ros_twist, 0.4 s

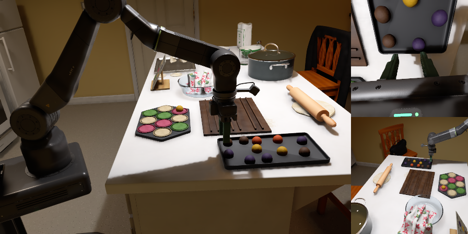R 585 -301 70, 0 0 -100, -35 -94 0, 42. Base. Camera 151 -953 503, 35 84 -42, 91 -42 -7

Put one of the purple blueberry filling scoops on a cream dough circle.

twist: {linear: {x: -0.003, y: -0.054, z: -0.044}, angular: {x: 0.00, y: 0.00, z: 0.00}}
gripper: {position: 0.042}
cmd_vel: {linear: {x: 0.000, y: 0.000}, angular: {z: 0.000}}
